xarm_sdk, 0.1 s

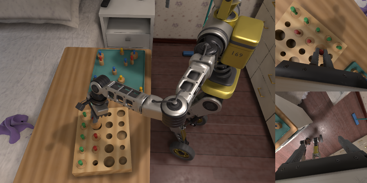R 379 -270 250, 0 0 -100, 0 -100 0, 110. L 391 575 124, 16 27 -95, 85 -53 0, 14. Base. Camera 13 878 923, 28 -53 -80, -89 -46 -1
right.set_servo_cartesian([379.5, -269.8, 249.6, 180.0, 0.0, -0.1])
right.set_gripper_position(850)
left.set_servo_cartesian([391.5, 574.9, 124.2, -179.8, -18.3, 57.8])
left.set_gripper_position(110)
base.move(0.0, 0.0, 0.0)

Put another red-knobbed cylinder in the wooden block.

left.set_servo_cartesian([391.0, 573.5, 120.2, -179.8, -18.3, 57.8])
left.set_gripper_position(2)
base.move(0.0, 0.1, 0.0)
